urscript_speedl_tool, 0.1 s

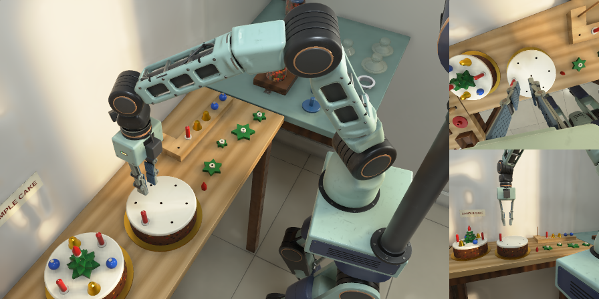R -179 841 628, -1 100 0, 52 1 86, 24. Camera 1018, 1 75 66, 100 -1 0

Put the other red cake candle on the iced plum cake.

speedl(in_tool([0.056, 0.209, 0.003, 0.00, 0.00, 0.00]), a=5)
rq_move(210)
